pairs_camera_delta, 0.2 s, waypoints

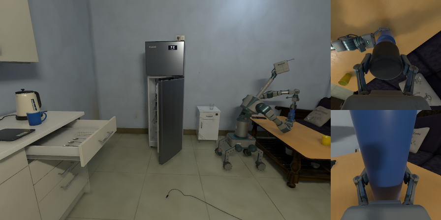R 1793 142 2390, 64 -19 74, 77 16 -62, 72. L 1785 -42 2329, -1 97 25, 78 -15 61, 71. Base. Camera 834, 0 -97 -26

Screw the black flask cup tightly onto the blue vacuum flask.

R: position x=+0 y=+0 z=+0 rotation rx=+0.0 ry=+0.1 rz=+0.2 grip=-10 | L: position x=-1 y=+3 z=+1 grip=-9 | base forward=+0 left=+0 turn_left=+0.0
